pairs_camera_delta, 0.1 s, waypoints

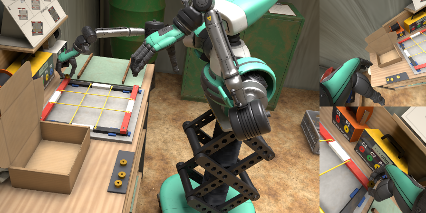R -430 -146 1570, -9 83 56, -97 4 -22, 15, tips 13 32 123, 24 63 125, 5 62 124, -10 40 63, -21 39 57. L -12 -106 945, -9 83 55, 98 -2 20, 96, tips 15 12 123, 21 -106 124, 4 -106 125, -13 -107 122, -28 -104 102. Base. Camera 1701, 9 -83 -55

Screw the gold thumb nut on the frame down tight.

R: position x=-1 y=+0 z=-2 rotation rx=-3.2 ry=+29.2 rz=+19.3 grip=-14 thumb thumb_x=+5 thumb_y=+22 thumb_z=-8 index index_x=-3 index_y=-13 index_z=-4 middle middle_x=+0 middle_y=-11 middle_z=-4 ring ring_x=+0 ring_y=+0 ring_z=-4 little little_x=+1 little_y=+1 little_z=-3 | L: position x=+0 y=+0 z=-1 rotation rx=-0.2 ry=+0.1 rz=-0.1 | base forward=+0 left=+0 turn_left=+0.0
